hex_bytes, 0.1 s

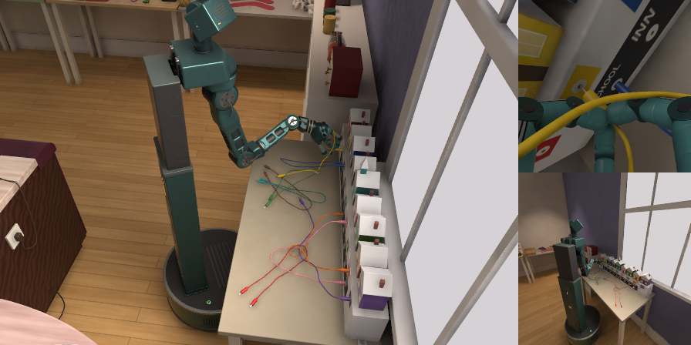R 363 1185 1459, 65 75 -8, -75 66 9, 1, tips 0 -6 133, 9 5 137, -9 5 137. Base. Camera 1309, 1 67 74, 100 -2 0

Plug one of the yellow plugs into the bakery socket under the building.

8027F380B800800800FFF800800800800800800800800800800800800
